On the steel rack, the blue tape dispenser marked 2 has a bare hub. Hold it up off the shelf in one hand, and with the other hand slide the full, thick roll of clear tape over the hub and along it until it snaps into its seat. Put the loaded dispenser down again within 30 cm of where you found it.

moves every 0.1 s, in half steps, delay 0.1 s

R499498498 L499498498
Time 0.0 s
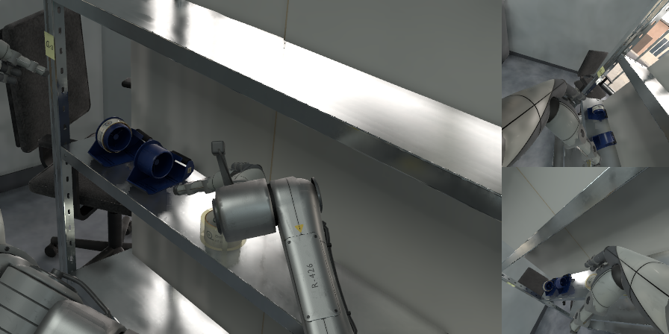C528 R493643518437537568575509565104t509490633i525612635m507613635r489613631e533666397 L402626586575548546563470428104t509510633i525388635m507387635r489387631e307607578

L507506510501508504500t500497501i500504501m500504500r500504500
L519520526501522512500t500493502m500502500
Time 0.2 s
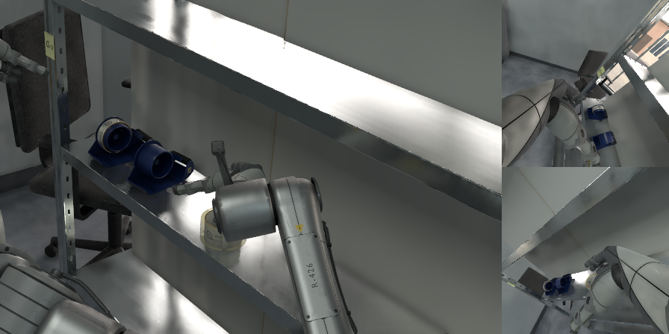C528 R493643518437537568575509565104t509490633i525612635m507613635r489613631e533666397 L402626586575548546563471428104t509510633i525388635m507388635r489387631e307607578

L528530539503530518500t500477504i499512503m500507501r500503500
L531532542504532519500t500499500i500500499m500501500
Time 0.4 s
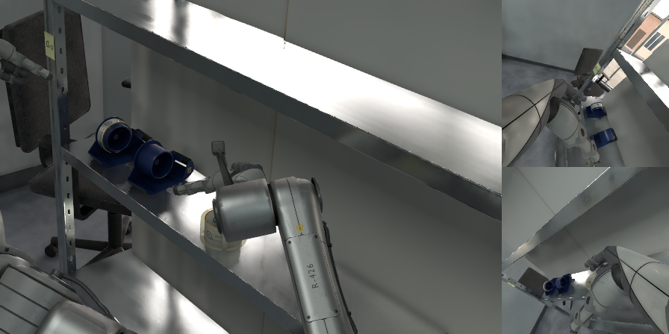C528 R493643518437537568575509565104t509490633i525612635m507613635r489613631e533666397 L406630590576554537556475421094t510502635i525393636m506391635r489391631e306615581

L532532541504534519500t499492501i500506501m500504500
L536532538506534518500t498511497i500495498m500498499
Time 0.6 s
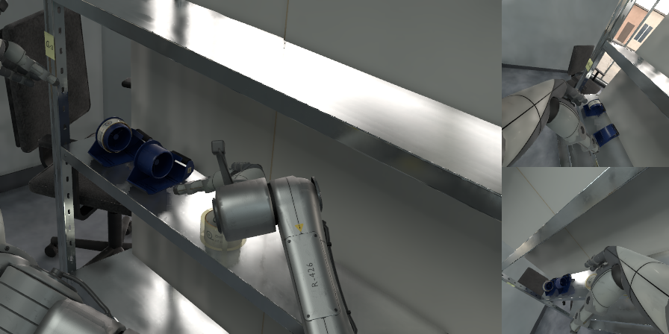C528 R493643518437537568575509565104t509490633i525612635m507613635r489613631e533665397 L409632594576557531550479416088t510498636i524395637m506392636r489391631e306618582

L536532538507534517500i500496499
L536532538507534517500m500498500
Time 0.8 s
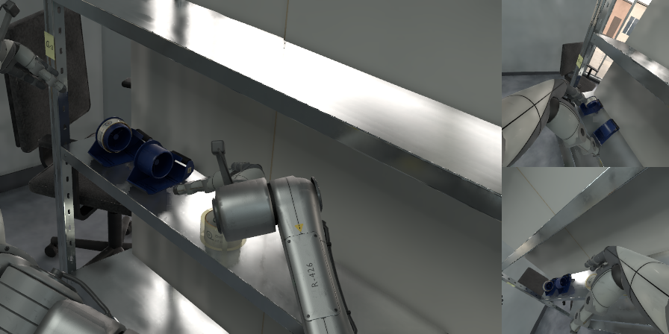C528 R493643518437537568575509565104t509490633i525612635m507613635r489613631e533665397 L413636598575562522540483410091t510501635i525395636m506392635r489391631e306623584

L536532538508534514500
L538534539508534514500e499500498
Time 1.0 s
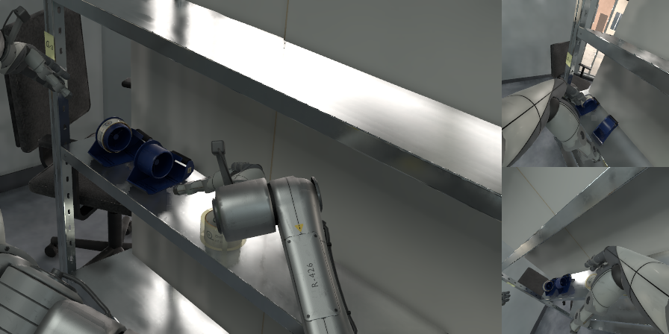C528 R493643518437537568575509565104t509490633i525612635m507613635r489613631e533665397 L416640601574566515530488405099t509506634i525391635m506391635r489391631e306626584

L540534538511534515500e502488499
L540532535511534515500
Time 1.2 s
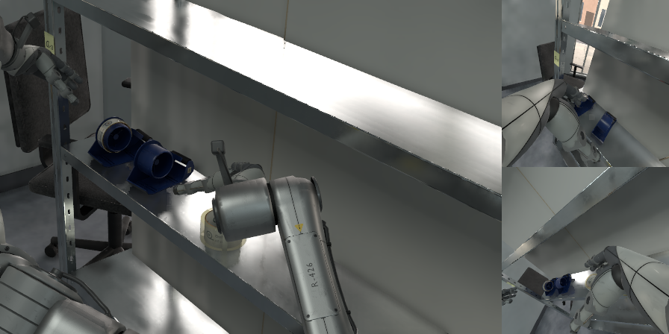C528 R493643518437537568575509565104t509490633i525612635m507613635r489613631e533665397 L420644605571570507519491402099t509506634i525391635m506391635r489391631e306627584

L542532534512534513500
L542532536514534512500e516468505
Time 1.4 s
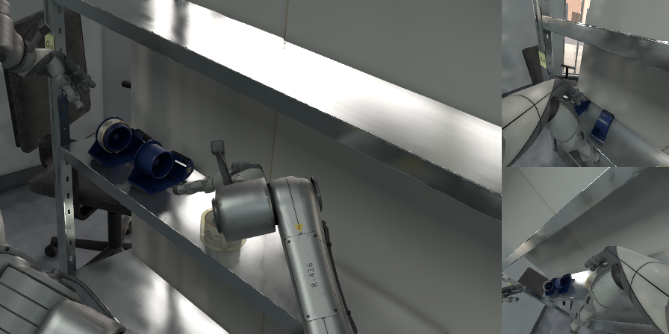C528 R493643518437537568575509565104t509490633i525612635m507613635r489613631e533666397 L425648609568573501507496400099t509506634i525391635m506391635r489391631e306625584

L540532535513534511500e524508519
L540534535513534511500
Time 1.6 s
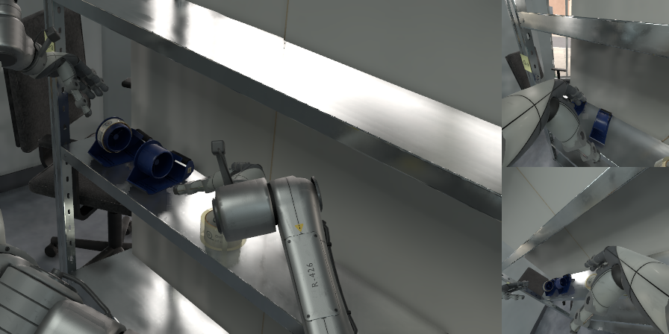C528 R493643518437537568575509565104t509490633i525612635m507613635r489613631e533665397 L429651613564577497494501400099t509506634i525391635m506391635r489391631e308621584

L545536534514534509500
L546536533514534509500
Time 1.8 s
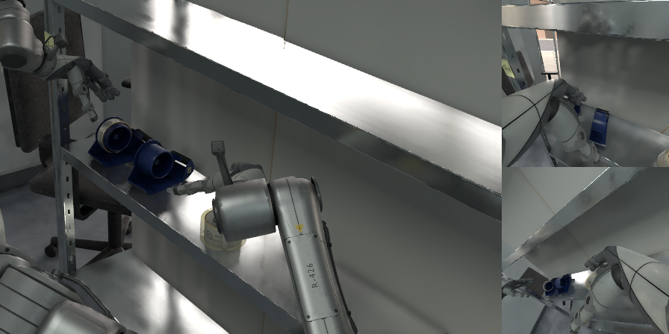C528 R493643518437537568575509565104t509490633i525612635m507613635r489613631e533666397 L433655616560579493482504402099t509506634i525391635m506391635r489391631e311625588

L547536530516534508500
L547534530518534507500
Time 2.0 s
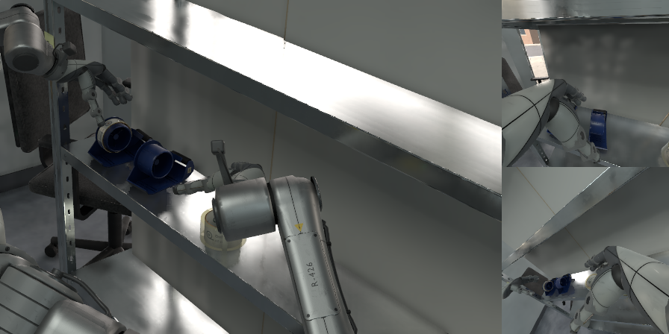C528 R493643518437537568575509565104t509490633i525612635m507613635r489613631e533665397 L438659620556582489470508405099t509506634i525391635m506391635r489391631e315633591

L547534530518534507500
L548536529518534507500
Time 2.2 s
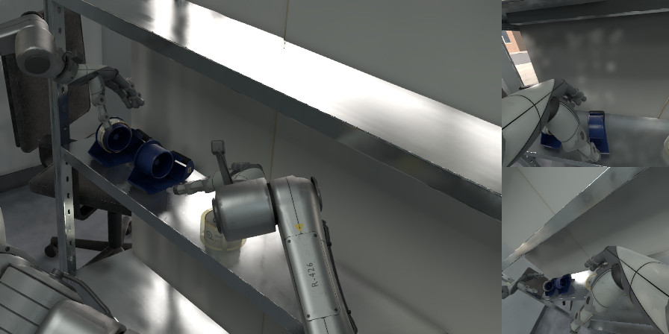C528 R493643518437537568575509565104t509490633i525612635m507613635r489613631e533665397 L443663623553584487458513410099t509506634i525391635m506391635r489391631e319640594

L548538529519534506500
L548536529520532503500
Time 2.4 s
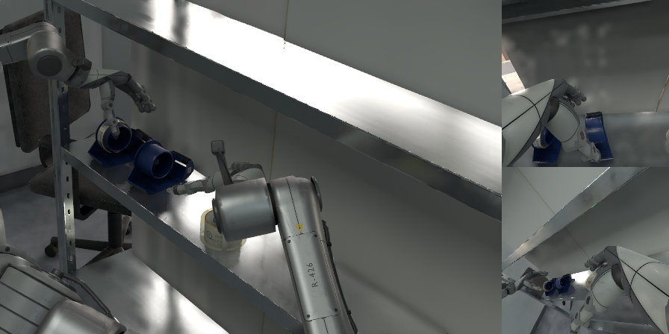C528 R493643518437537568575509565104t509490633i525612635m507613635r489613631e533665397 L448667626548587486447516417099t509506634i525391635m506391635r489391631e324645597

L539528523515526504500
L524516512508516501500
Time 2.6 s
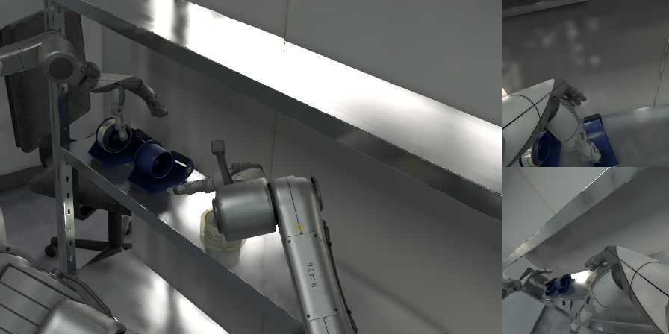C528 R493643518437537568575509565104t509490633i525612635m507613635r489613631e533665397 L453672629545588486437521425099t509506634i525391635m506391635r489391631e329651599

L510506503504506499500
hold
